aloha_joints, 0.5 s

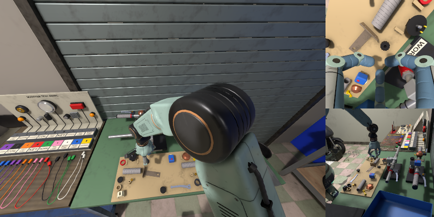R joints -38 28 106 -8 40 37, 367 295 120, 0 0 -100, 99 11 0, 21, tips 0 -19 133, 16 9 132, -16 10 133. Torso joints 279. Base. Camera 58 207 740, 77 -2 -64, -3 -100 0
[-0.660, 0.489, 1.853, -0.133, 0.701, 0.647, 0.15, 0.000, -0.019, 0.133, 0.016, 0.009, 0.132, -0.016, 0.010, 0.133, 0.279, 0.000, 0.000, 0.000]

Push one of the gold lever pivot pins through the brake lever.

[-0.876, 0.587, 1.890, -0.190, 0.595, 0.950, 0.15, 0.000, -0.019, 0.133, 0.016, 0.009, 0.133, -0.016, 0.009, 0.133, 0.279, 0.000, 0.000, 0.000]
